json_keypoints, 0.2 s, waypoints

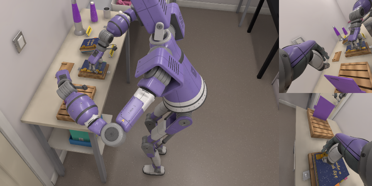R 439 -122 910, 0 0 -100, 62 79 0, 15, tips 11 31 124, 25 59 125, 6 62 126, -10 42 56. L 518 128 1056, 24 -39 -89, -47 75 -46, 13, tips 15 -33 124, 24 -61 125, 7 -61 125, -10 -40 66. Base. Camera 27 939 2012, 8 -64 -77, -99 -15 2
{"right": {"points": [438.6, -122.2, 1029.7, 428.4, -135.7, 909.7, 449.8, -108.5, 909.8], "thumb": [10.7, 31.0, 123.5], "index": [25.1, 58.8, 125.3], "middle": [6.3, 62.4, 125.5], "ring": [-10.0, 42.1, 55.6]}, "left": {"points": [489.0, 174.2, 1162.9, 510.4, 140.1, 1048.6, 526.0, 115.2, 1063.7], "thumb": [14.7, -33.1, 124.0], "index": [24.3, -61.1, 125.4], "middle": [6.5, -61.1, 125.2], "ring": [-9.8, -40.0, 65.8]}, "base": [0.0, 0.0, 0.000]}

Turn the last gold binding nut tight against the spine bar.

{"right": {"points": [438.8, -122.4, 1029.1, 427.5, -138.5, 909.0, 451.1, -105.9, 909.2], "thumb": [12.2, 27.5, 123.5], "index": [25.1, 63.8, 125.3], "middle": [6.3, 65.9, 125.5], "ring": [-10.0, 41.6, 57.5]}, "left": {"points": [489.3, 174.1, 1163.1, 510.7, 140.0, 1048.8, 526.3, 115.1, 1063.9], "thumb": [14.8, -33.4, 124.0], "index": [24.3, -61.2, 125.4], "middle": [6.5, -60.3, 125.2], "ring": [-9.8, -40.1, 65.6]}, "base": [0.1, 0.0, 0.000]}
